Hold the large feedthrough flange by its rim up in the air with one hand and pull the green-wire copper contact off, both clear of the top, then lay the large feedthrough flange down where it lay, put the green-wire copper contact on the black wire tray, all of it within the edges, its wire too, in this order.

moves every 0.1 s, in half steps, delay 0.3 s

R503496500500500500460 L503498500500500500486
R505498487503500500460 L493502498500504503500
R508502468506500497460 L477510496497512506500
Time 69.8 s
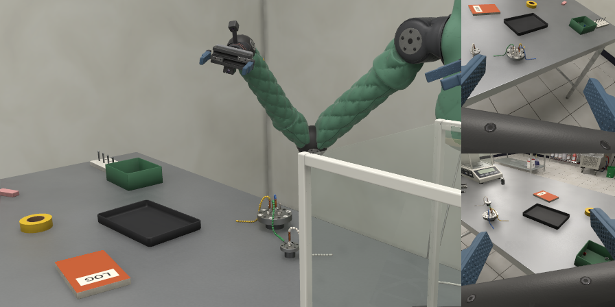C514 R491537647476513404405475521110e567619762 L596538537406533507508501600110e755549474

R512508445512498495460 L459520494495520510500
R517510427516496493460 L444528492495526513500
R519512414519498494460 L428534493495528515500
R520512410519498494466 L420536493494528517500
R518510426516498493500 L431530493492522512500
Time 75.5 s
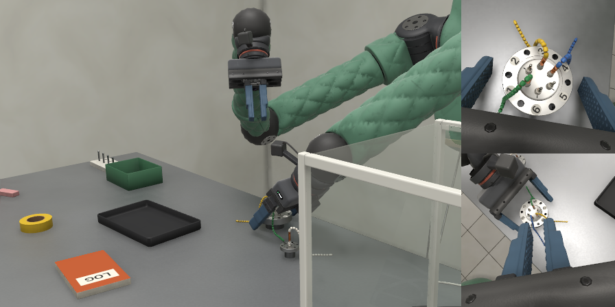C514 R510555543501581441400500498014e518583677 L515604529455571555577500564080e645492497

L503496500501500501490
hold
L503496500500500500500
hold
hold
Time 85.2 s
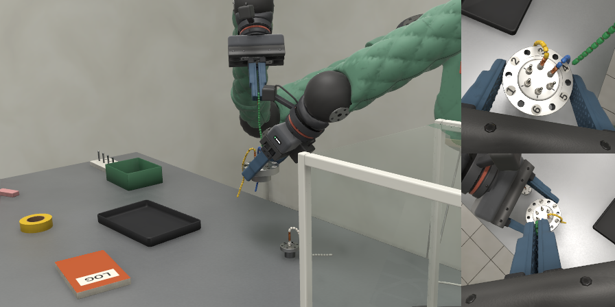C514 R510542530500581441400499499003e518574662 L508576521443571543560500580070e654480496

R442534499497510500500 L520538533500520500500
R428540499497512500500 L523546539500524500500
R421544500496514501500 L524554535500522500500
R419546501496516501500 L523558528500520500500
R418546500496516501500e508522500 L517552512500512500500e476562495
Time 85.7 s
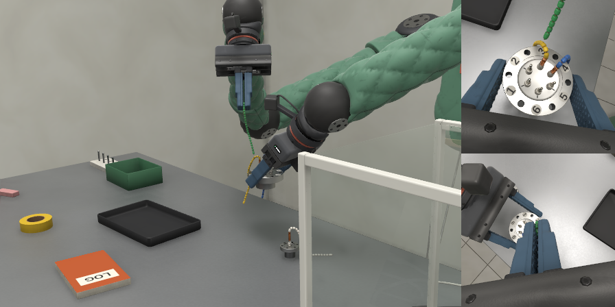C514 R498549530496580440400499505003e518576665 L511584527450571549570500571070e653487493

R416546501496516501500 L513548499500506500500e479554498
R418546500496516501500 L507536493
R424544500496516501500 L506526492
R432540500496514501500 L506518495
R441534501496512501500 L506514497
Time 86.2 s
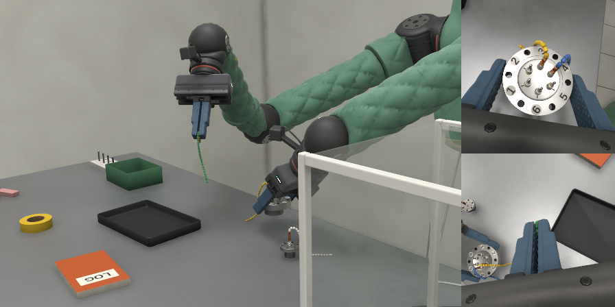C514 R475562530487577438402499519003e519581668 L515599530455571554577500564070e652497491

R452524501497510500500 L503508500
R465516500499506501500 L501506499
R483506499499504501500
hold
hold
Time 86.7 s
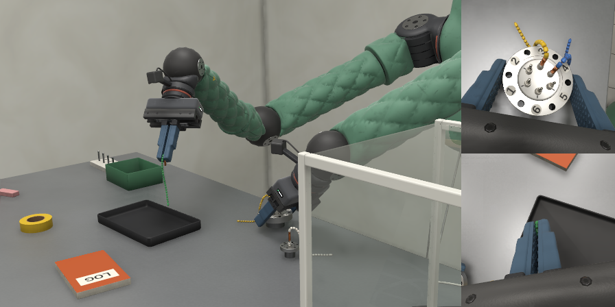C514 R460572530481576437404500529003e519582669 L515603529455571554577500564070e651501491

L504496502
hold
hold
hold
R504496499 L503498500
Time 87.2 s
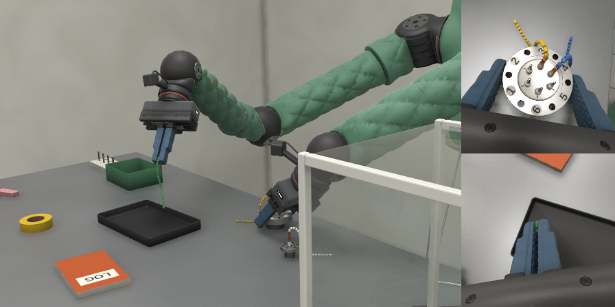C514 R459572530480575437405500530003e519582669 L515604529455571554577500564070e651501490

hold
hold
hold
hold
L503496500
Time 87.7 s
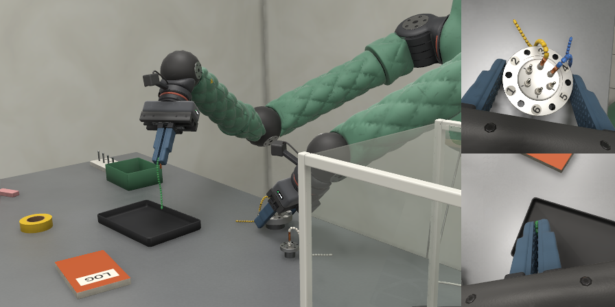C514 R459572530480575437404500530003e519582669 L515604529455571554577500564070e651501490

hold
hold
hold
L503494500
hold
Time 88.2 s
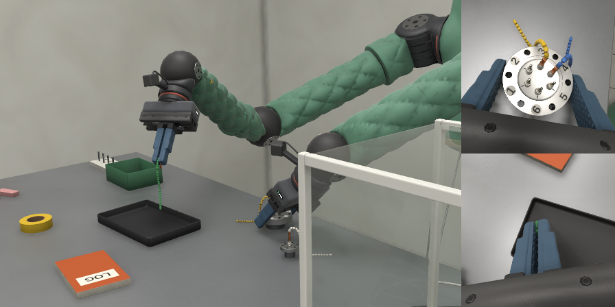C514 R459572530480575437404500530003e519582669 L515604529455571554577500564070e651501490

hold
hold
hold
L503496500501500501526
hold
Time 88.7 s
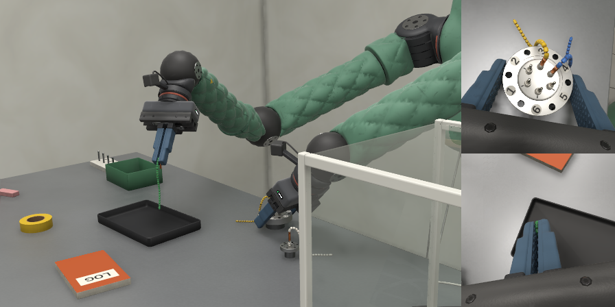C514 R459572530480575437404500530003e519582669 L515604529455571554577500564070e651501490

L504496499500500500500
hold
hold
hold
hold
